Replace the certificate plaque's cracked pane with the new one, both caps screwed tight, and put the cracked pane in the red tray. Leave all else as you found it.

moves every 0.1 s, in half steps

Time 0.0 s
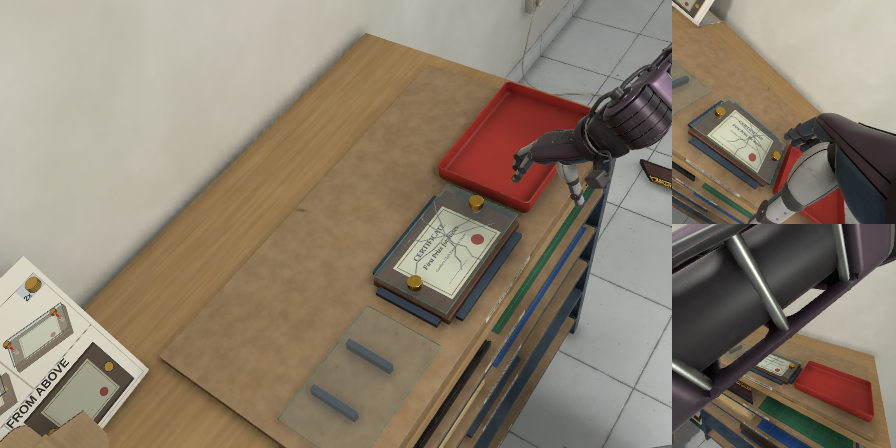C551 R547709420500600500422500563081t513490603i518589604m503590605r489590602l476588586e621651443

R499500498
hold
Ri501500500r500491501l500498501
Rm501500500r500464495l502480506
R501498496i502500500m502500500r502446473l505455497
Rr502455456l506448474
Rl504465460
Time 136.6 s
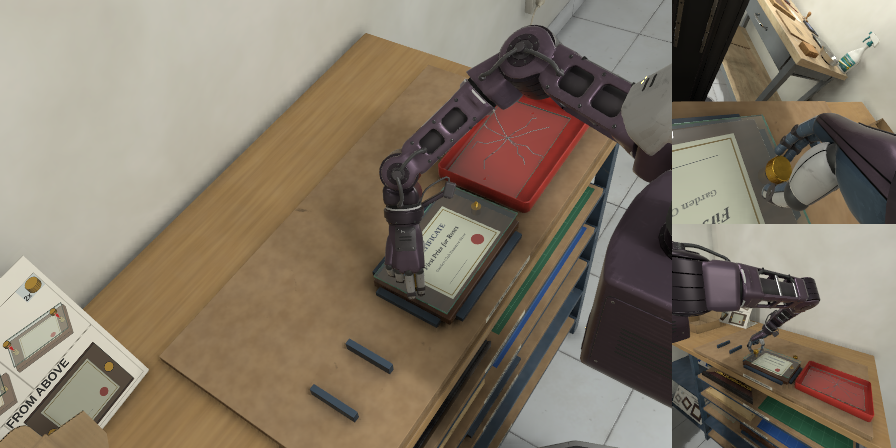C551 R495760419500600500505500400034t512516605i520562606m505563605r492535550l482533546e546679454

R499500496500384500500
R499500496500386500500m500499500r499500503l500500503
R501500496502384499500r500500502e426498432
R501498496502384499500r500500502e418464418
R501498498502384501500l500500501e417442407
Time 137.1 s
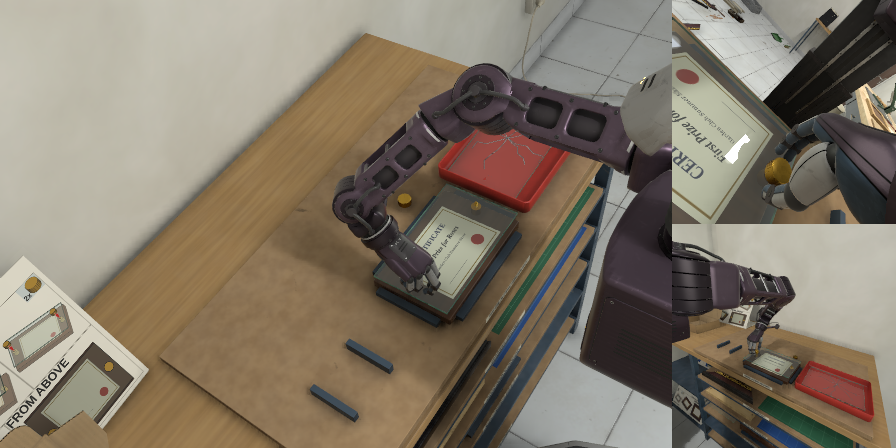C551 R495761418500600499588500452034t512516605i520563605m505563605r492534554l482533549e528680438

R499498498502384501500e436450414
R500498500504384501500
R502498501504384499500e478478462
R501498502502384501500e492482485
R502498499502384501500e500488500
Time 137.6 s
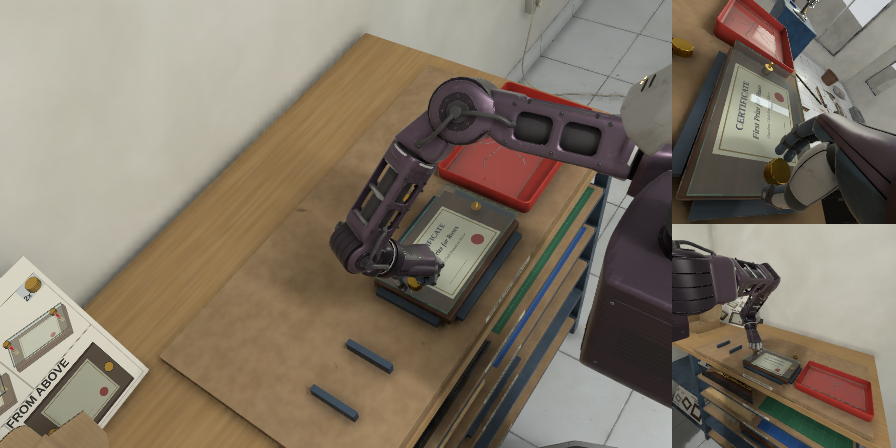C551 R495760418500600499587500550034t512516605i520563605m505563605r492534555l482533550e518671425

R501498498502384501500e510490515
R501498498502384501500e513490520
R499498498499388502500
R501500496500386500500
R501500498500386500500e517472522
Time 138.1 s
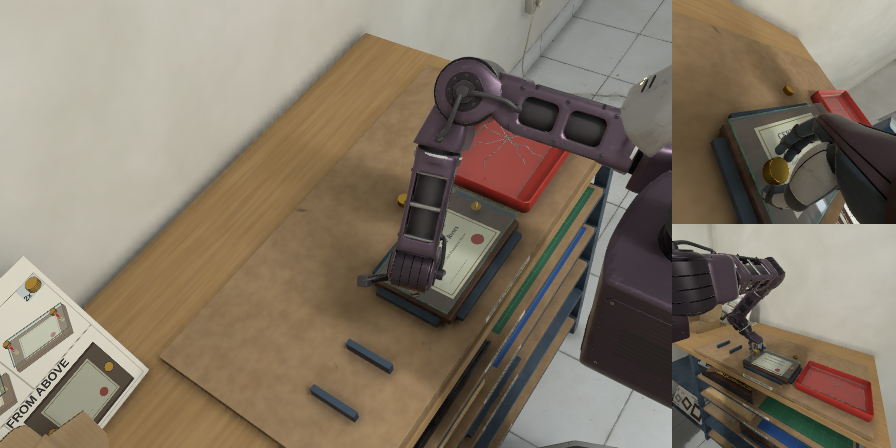C551 R495760418501600500502500600034t512516605i520563605m505563605r492534555l482533550e521667428

R501500498500386500500e535494550
R501500498499386502500e560518580
R501500498499386502500e581530595
R501498498499386502500e595532595
R501498498499386502500e606532587
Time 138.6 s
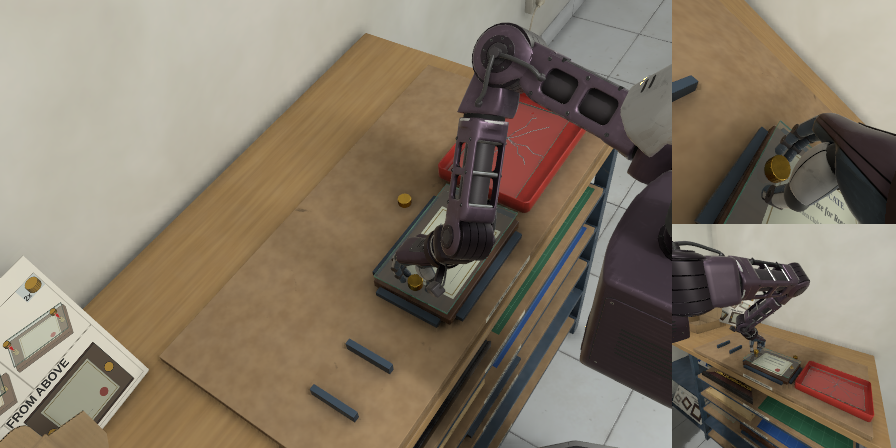C551 R495760418501600500416501554034t512516605i520563605m505563605r492534555l482533550e536670447

R500500500499386502500e611532576
R499500502499386502500e600522558
R499500502499388502500e567502534
R498498501499418502500e535492516
R498498501498460501500
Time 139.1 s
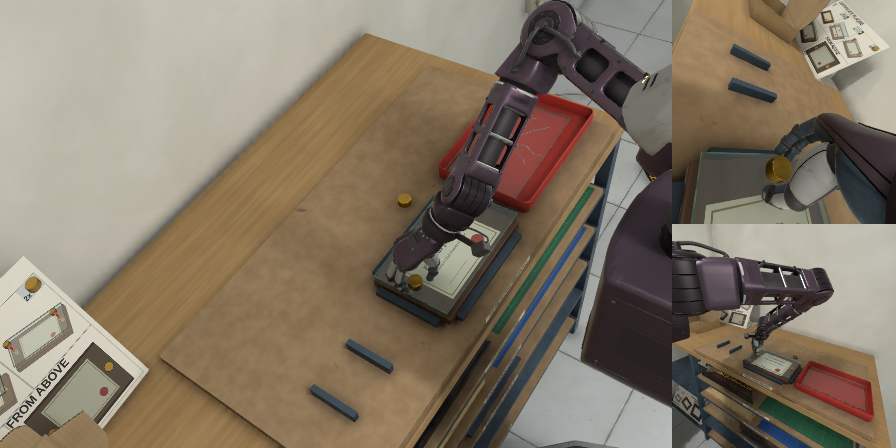C551 R496760418500600501404500473034t512516605i520563605m505563605r492534555l482533550e555672459

R498498501
hold
hold
hold
R499498498500502500500t501503500i500497500m500498500
R497496495t501505500i500495500m500495500
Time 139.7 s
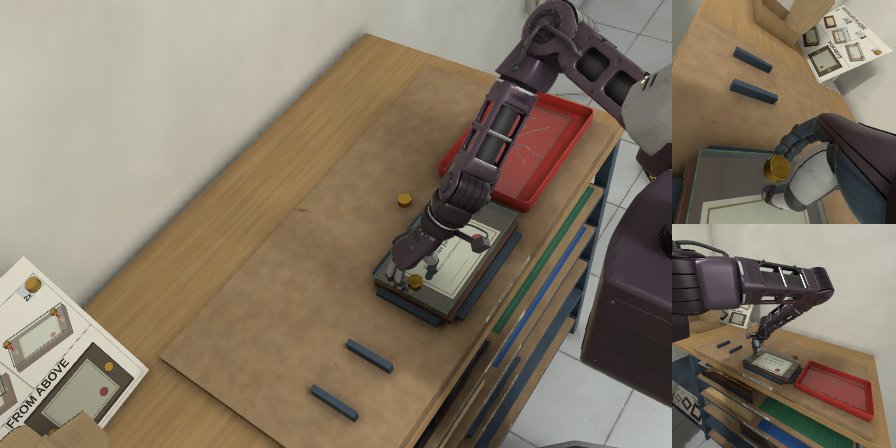C551 R495760418500600500405500470034t512516605i520562605m505562605r492534555l482533550e555672459

R497496495500502500500i500495500e504510501
R499498496500504500500t500505500i500495500m500495500e511512505
R501500498500510500500t500503499i500498499m500499499e511518505
R501500498500522500500t501515496i499493498m500494498r500500499l501500499e521530508
R499500498500556500500t503528490i498487496m499488495r500500497l501500498e533576508
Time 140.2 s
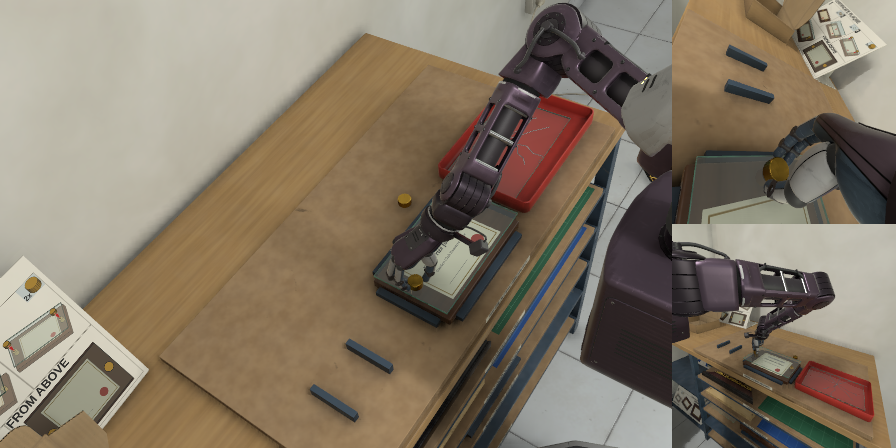C551 R495760418500600500403500477022t512522604i520556605m505557604r492534555l482533550e558676460

R499500498500592500500t505536483i498482494m499483493
R500498500502610501500t506535482l501500498e482574482
R499500498502614501500t505534483i497481493m499483492r500500498l500500498e436530469
R498500493500606500500t504528488i497484495m499485494r500500498e400478456
R500500494501598498500t504521492i497488496m500488496r500500498l500500498e369418434
